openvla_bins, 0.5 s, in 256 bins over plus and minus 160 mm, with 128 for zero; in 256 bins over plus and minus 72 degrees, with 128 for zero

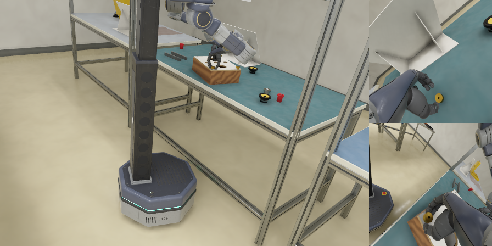R 183 -358 1885, -10 88 47, -77 -37 52, 28, tips 14 25 124, 24 68 126, 7 67 125, -10 40 65, -21 39 59. L 237 -528 2334, -10 87 48, -75 25 -61, 38, tips 15 -20 125, 24 -73 126, 6 -73 125, -10 -40 66, -21 -39 59. Base. Camera 1502, 10 -87 -48

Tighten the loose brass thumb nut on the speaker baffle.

128 128 129 136 62 93 73 128 128 128 128 128 128 128 128 128 128 128 128 128 128 128 128 128 129 128 128 128 102 128 128 128 128 128 128 128 128 128 128 128 128 128 128 128 128 128 128
